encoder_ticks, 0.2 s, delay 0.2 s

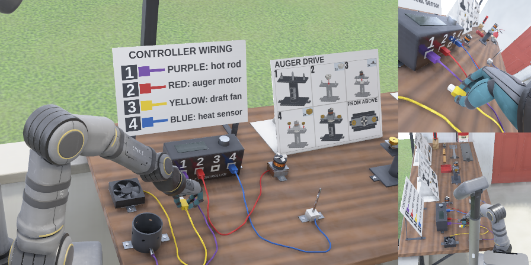R joints -76 7 -37 129 -32 9 64, 388 266 45, -4 21 -98, 98 19 0, 13, tips 13 25 104, 18 51 105, 3 51 105. Torso joints 524. Base. Camera 166 -710 976, 19 80 -57, 98 -15 11
1184,2130,1625,3518,1688,2146,2771,13,13,25,104,18,51,105,3,51,105,524,0,0,2048

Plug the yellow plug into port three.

1350,2209,1769,3339,1955,2229,2496,0,14,40,100,18,42,102,3,46,103,524,0,0,2048
